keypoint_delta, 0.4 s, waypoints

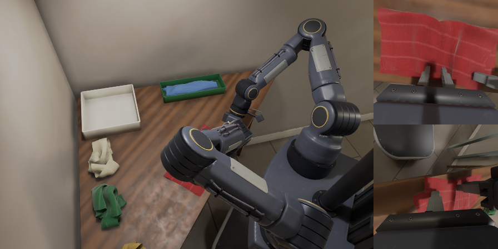R 193 872 609, -27 85 -46, -40 -53 -75, 0. L 137 873 513, -22 97 11, 47 0 88, 28. Base. Camera 889, 3 78 62, 100 -4 0

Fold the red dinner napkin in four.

R504501510503502503500497496 L500502500502501504498501496 B500500500
